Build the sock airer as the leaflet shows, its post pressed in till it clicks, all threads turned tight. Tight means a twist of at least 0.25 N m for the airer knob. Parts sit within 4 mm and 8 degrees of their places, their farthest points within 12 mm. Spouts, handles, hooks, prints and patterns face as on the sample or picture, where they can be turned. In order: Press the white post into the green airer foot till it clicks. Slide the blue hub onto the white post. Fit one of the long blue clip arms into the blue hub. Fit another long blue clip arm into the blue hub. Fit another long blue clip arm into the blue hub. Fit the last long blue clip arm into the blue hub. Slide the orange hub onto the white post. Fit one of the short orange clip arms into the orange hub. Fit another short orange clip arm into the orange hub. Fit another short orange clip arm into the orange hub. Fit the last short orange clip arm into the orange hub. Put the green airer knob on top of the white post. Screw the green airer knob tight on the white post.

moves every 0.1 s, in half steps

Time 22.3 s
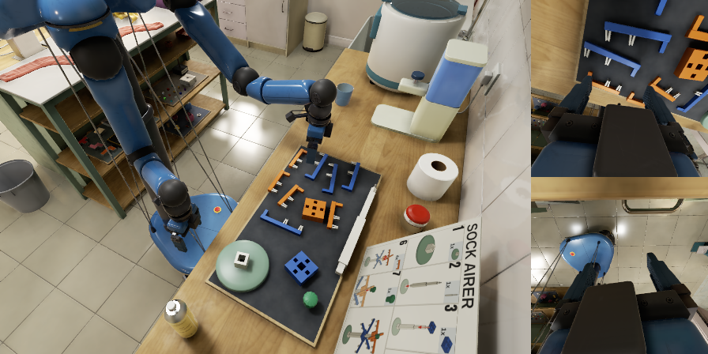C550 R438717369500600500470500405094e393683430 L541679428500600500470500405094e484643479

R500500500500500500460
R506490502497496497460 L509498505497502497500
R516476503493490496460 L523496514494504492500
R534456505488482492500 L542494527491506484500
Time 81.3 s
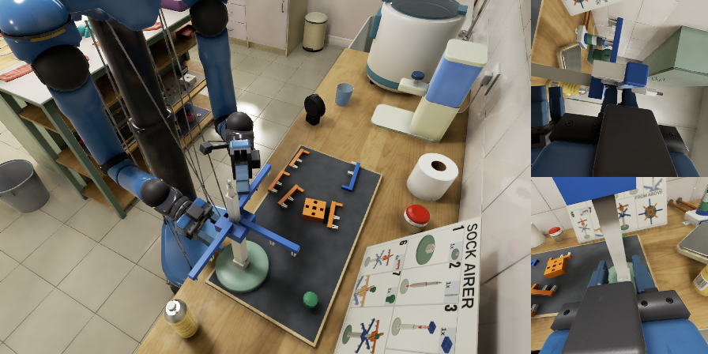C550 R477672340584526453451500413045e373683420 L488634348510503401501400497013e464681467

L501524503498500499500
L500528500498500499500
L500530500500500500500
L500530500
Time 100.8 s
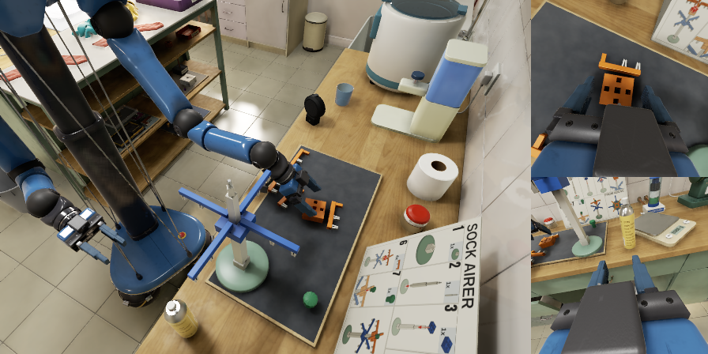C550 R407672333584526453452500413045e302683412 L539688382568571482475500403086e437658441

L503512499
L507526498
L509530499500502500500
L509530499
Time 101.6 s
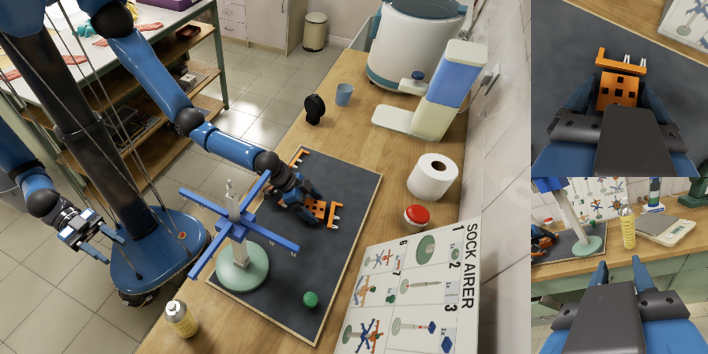C550 R407672333584526453452500413045e302683412 L542697382568571482474500403085e438657441

hold
L500500500
hold
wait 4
L503500499
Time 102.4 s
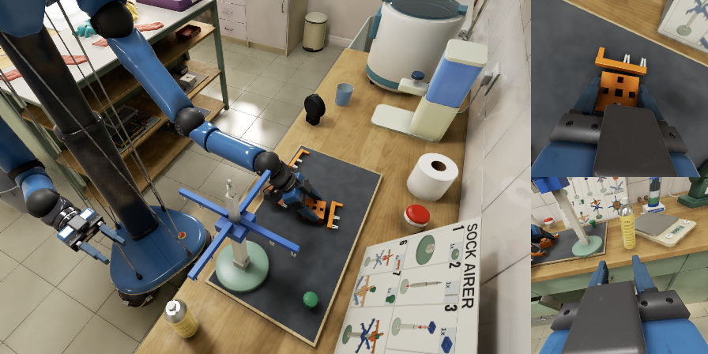C550 R407672333584526453452500413045e302683412 L542697382568571482474500403066e438657441

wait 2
L500500500
L500498500
L500482500
L500460500
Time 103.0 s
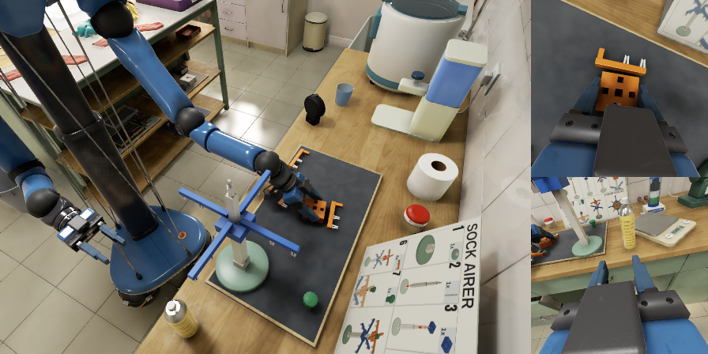C550 R407672333584526453452500413045e302683412 L542696381568571482474500403066e438657441

L497440497500504500500
L494426492499510502500
L491408484499518502500
L487392475499524502500
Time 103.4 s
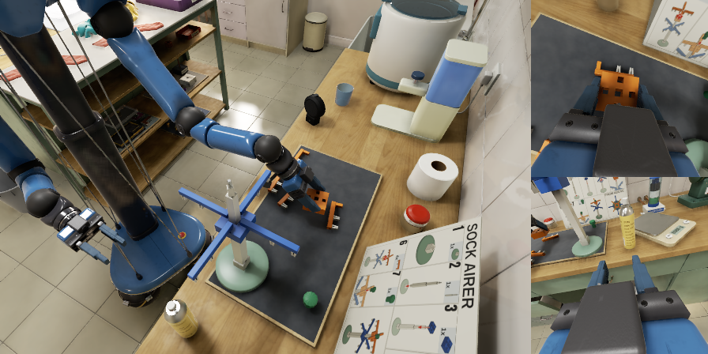C550 R407672333584526453452500413045e302683412 L541680379566571476466499406066e440655440

L481388468499526502500
L474388464499526502500
L465390459499526502500
L460394455499526502500
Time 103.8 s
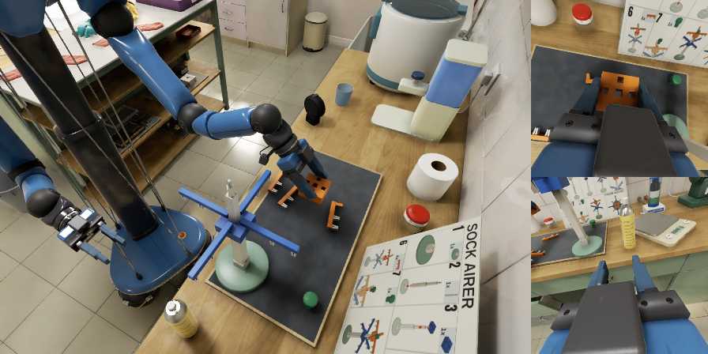C550 R407672333584526453452500413045e302683412 L535655372559572463448498414066e444649436

L453398452500526500500
L446402452500526500500
L443404451500524500500
L441404450498524499500
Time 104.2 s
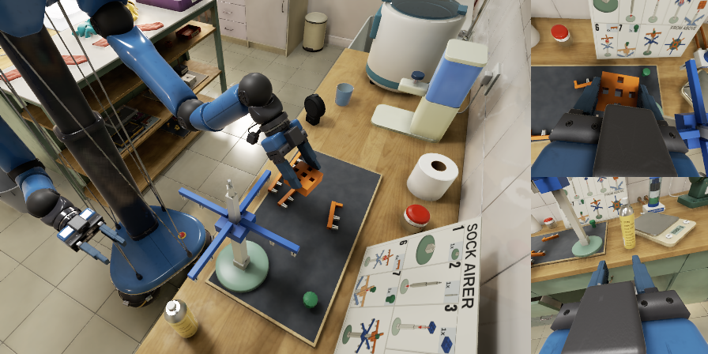C550 R407672333584526453452500413045e302683412 L524633361551572452433499426066e446640429

L437408449498526499500
L435410448501526498500
L433412450501526498500
L431412449498526499500
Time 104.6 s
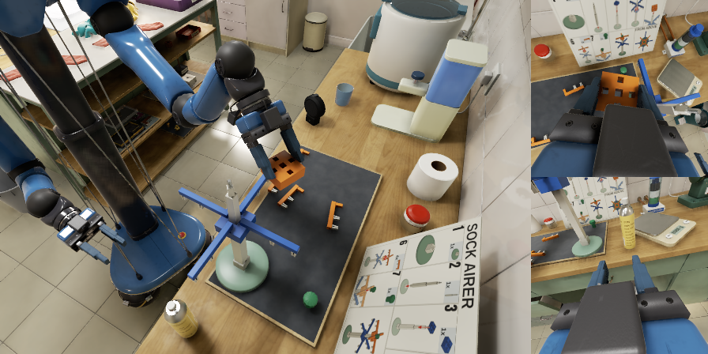C550 R407672333584526453452500413045e302683412 L511615351542571444421499439066e446629421

L426414450498528499500
L422422450501530498500
L417446451501532498500
L421474454500532500500
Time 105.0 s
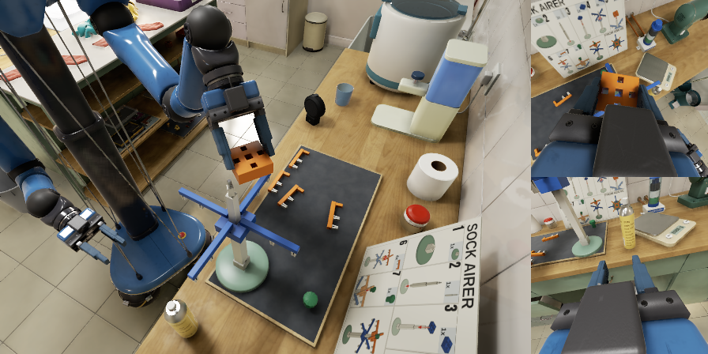C550 R407672333584526453452500413045e302683412 L492597338528571435408500461066e444619413

L446506471500524500500
L477524488498514499500
L494524498497506501500
L501512503499502502500
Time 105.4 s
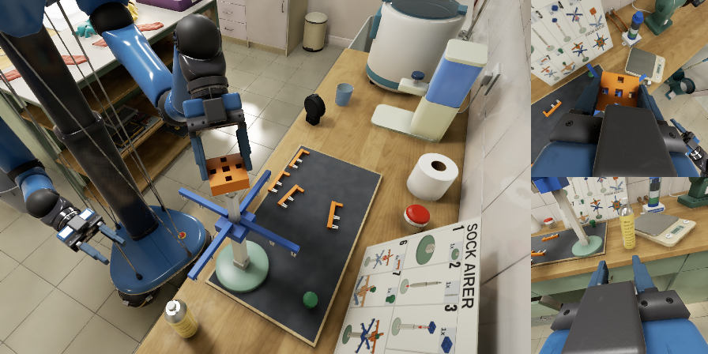C550 R407672332584526453452500413045e302683412 L484600334519570432404500473066e442621413

hold
hold
L498498499
hold
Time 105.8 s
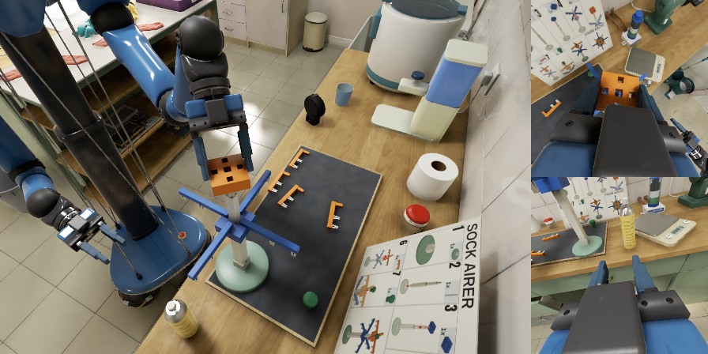C550 R407672333584526453452500413045e302683412 L484600334519571432404500473066e442621413

hold
hold
hold
hold
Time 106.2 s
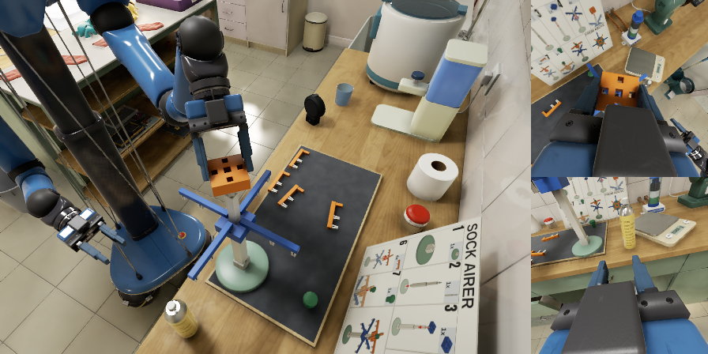C550 R407672333584526453452500413045e302683412 L484600334519571432404500473066e442621413

hold
L497498501
hold
hold
hold
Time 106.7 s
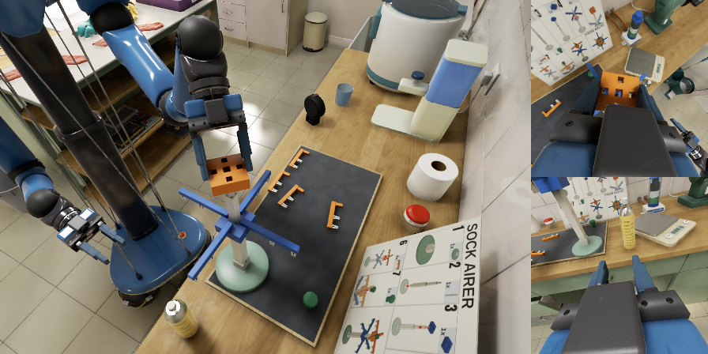C550 R407672333584526453452500413045e302683412 L484600334519571432404500473066e442621413

L499508502501502498500
L499518502
L500524500
L500522500
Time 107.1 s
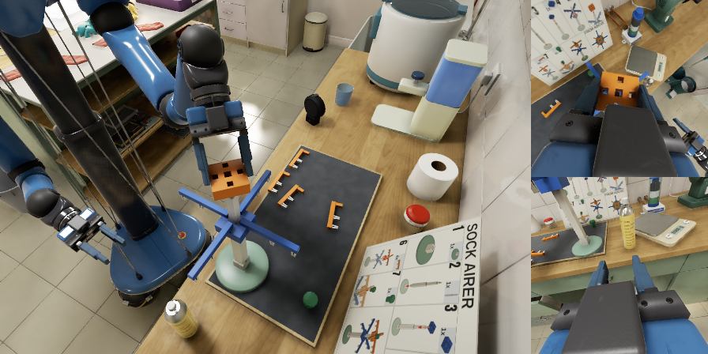C550 R407672333584526453452500413045e302683412 L484604335519571432404501474066e441624413

L500520500
L500518500
L499518502
L499522502
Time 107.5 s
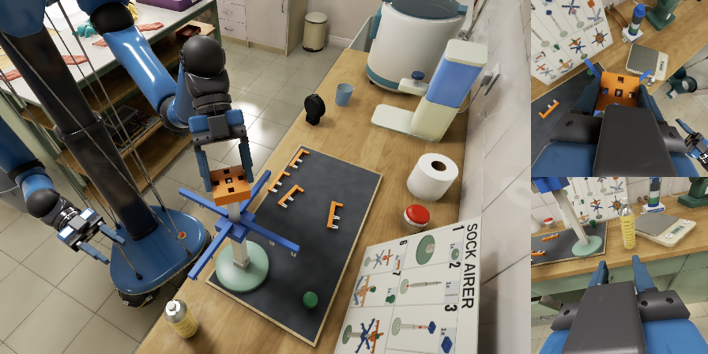C550 R407672333584526453452500413045e302683412 L484609335519571432404501474066e440628414

L500524500
L500520500
L498512499
hold
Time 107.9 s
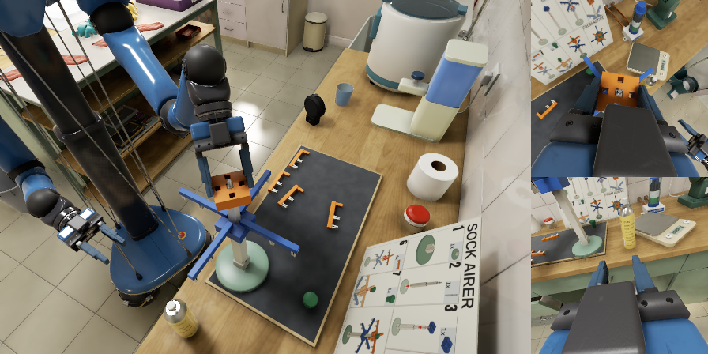C550 R407672333584526453452500413045e302683412 L484612335519570432404501474066e439631416

hold
L500502500
L500502500502500501520
hold
hold
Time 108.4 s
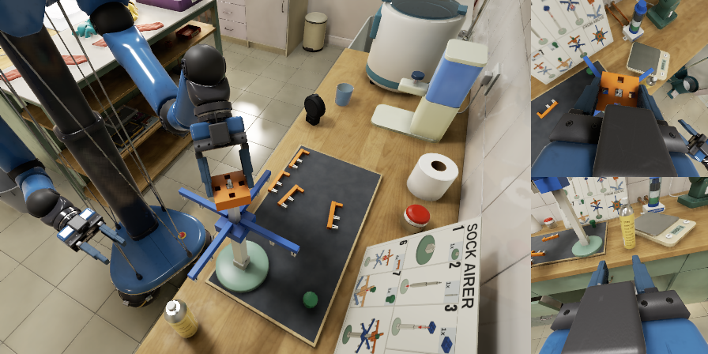C550 R407672333584526453452500413045e302683412 L484612335519571432404501473066e439630415

hold
hold
hold
L499498504
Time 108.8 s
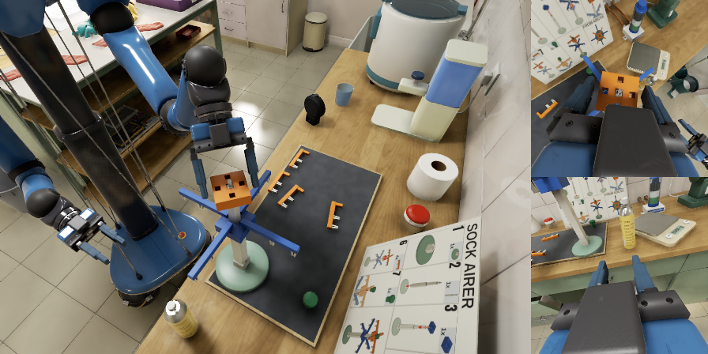C550 R407672333584526453452500413045e302683412 L484612335519571432404501474086e439630415

L496486513
L493472527
L491462539499496502500
L498462550498486506500
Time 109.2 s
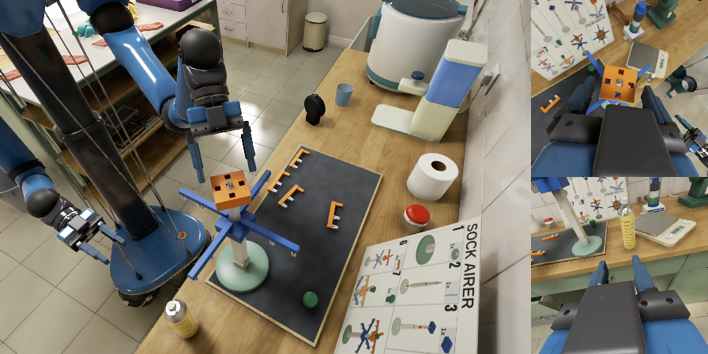C550 R407672333584526453452500413045e302683412 L483606341520571432404499471086e441630416

L519476568497466509500
L544500582497446516460
L564530585497438520460
L576554581498436518460
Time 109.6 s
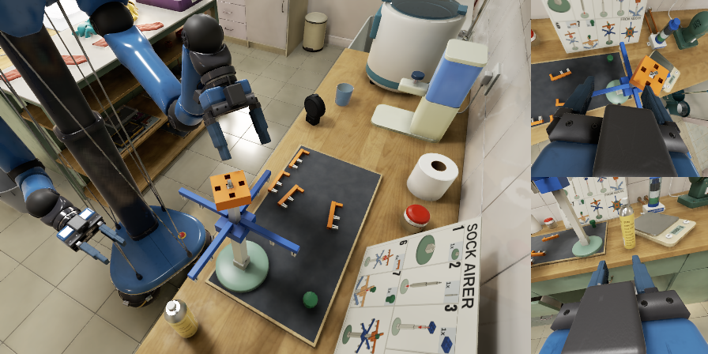C550 R407672333584526453452500413045e302683412 L491607357535572440420489440086e443633421

L577572572500438519500
L572582567502440520460
L567588563504442518467
L562590559504442518500
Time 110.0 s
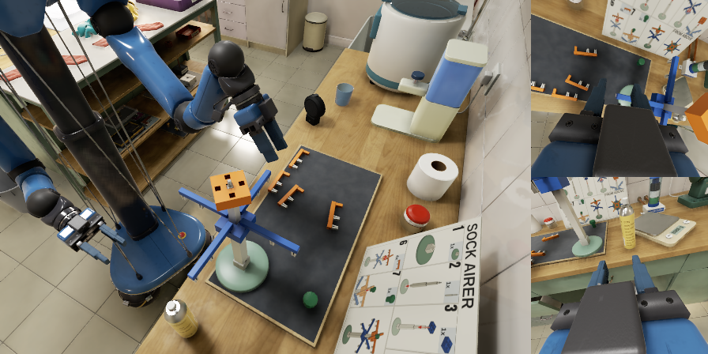C550 R407672333584526453452500413045e302683412 L508625372547579461458481411046e444641428

L554594558504442518500
L544600557504444518500
L531604557504446518500
L521610558506446519500
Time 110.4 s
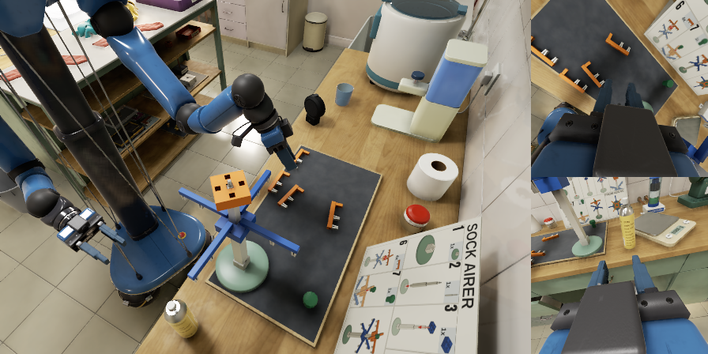C550 R407672333584526453452500413045e302683412 L519650386546588487508481402028e443647433

L514610553506446519500
L510610552506446519500
L507610549506442519500
L504610544506442521500
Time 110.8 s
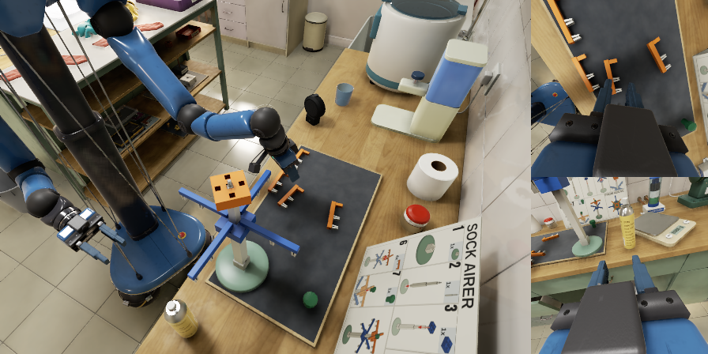C550 R407672333584526453452500413045e302683412 L521676397532594509551491415028e443650437

L505594529504448518500
L505574516503454516500
L501550509502468511500
L499528504502484507500
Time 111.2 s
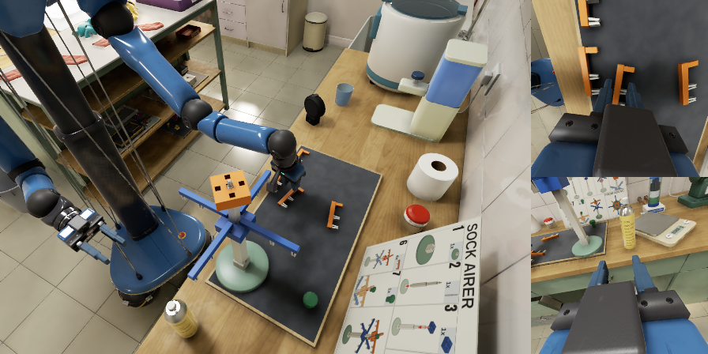C550 R407672333584526453452500413045e302683412 L522691401517596520575500434028e447645436

L497508501499494502500
L497500501
hold
hold
hold
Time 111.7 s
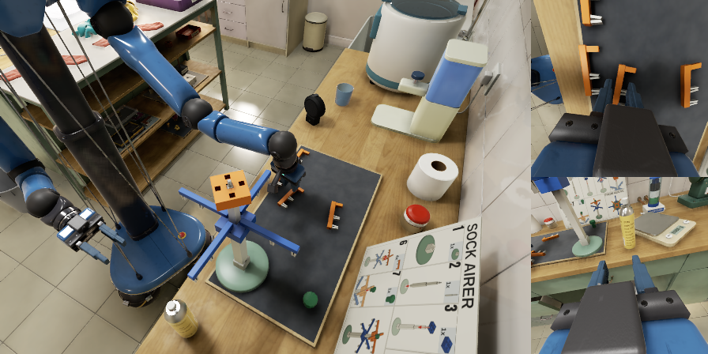C550 R407672333584526453452500413045e302683412 L522691401517597520576500435028e447645436

hold
hold
L501500498
hold
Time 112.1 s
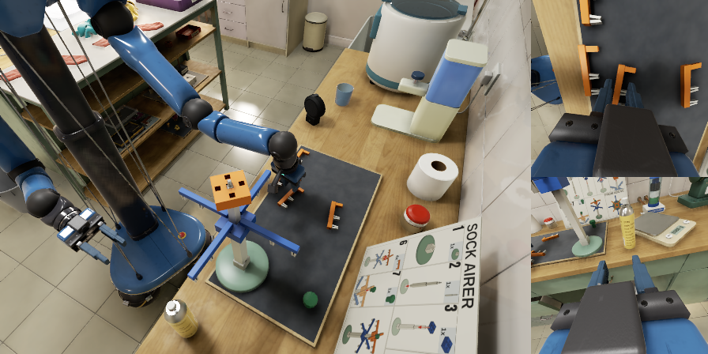C550 R407672333584526453452500413045e302683412 L522691401517597520576500435028e448645436

hold
hold
L502514501
L501528503
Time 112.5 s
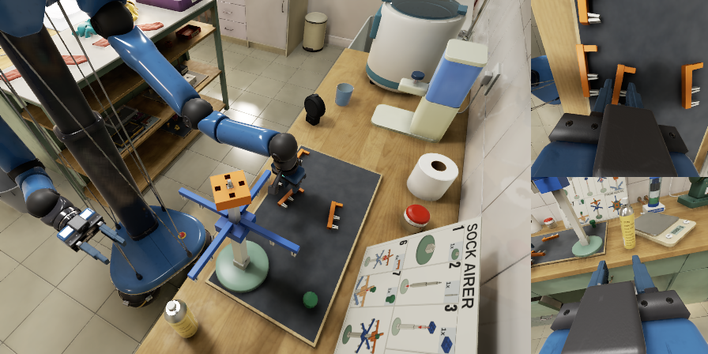C550 R407672333584526453452500413045e302683412 L522694401517597520576500435028e448644436

L501532503
L501530503
L501524503
L501520503500500500472
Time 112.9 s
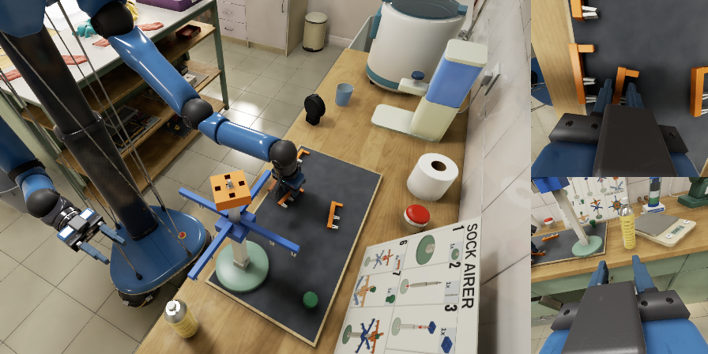C550 R407672333584526453452500413045e302683412 L522700401517597520576500435028e447645436

L501514503
hold
hold
L500500500
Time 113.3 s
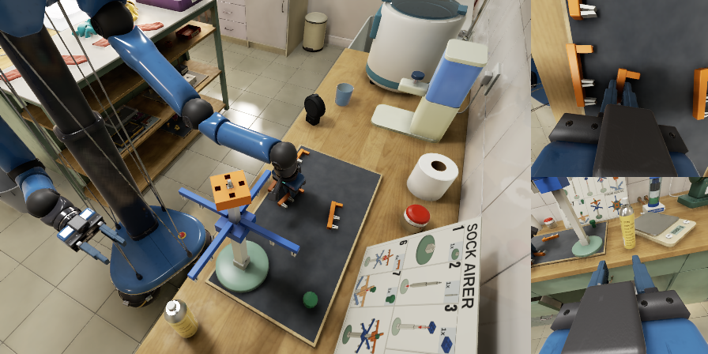C550 R407672333584526453452500413045e302683412 L523701402517597520576500435013e448645437

hold
hold
L500482500
L500460500
L499440504508508496500
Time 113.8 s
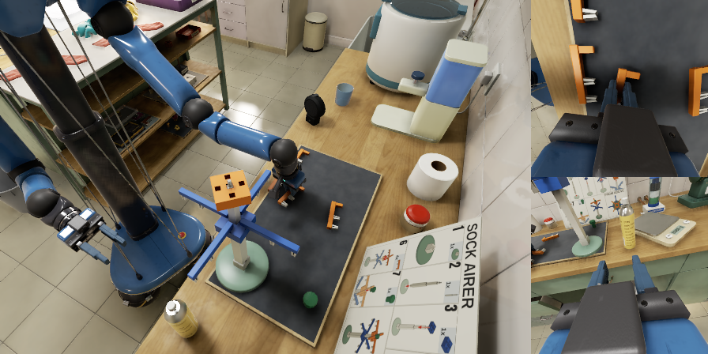C550 R407672333584526453452500413045e302683412 L523697402517597520576500435013e448645436

L497426508516518495500
L494408513530532493500
L491390514540542488500
L489382509542544487500
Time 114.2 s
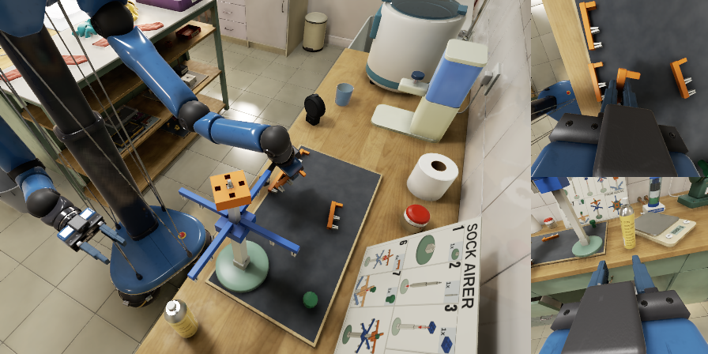C550 R407672333584526453452500413045e302683412 L522680404526591531562508422013e444645433

L488380498544542489500
L486380487544542489500
L483382475542540489500
L476386464542538489500
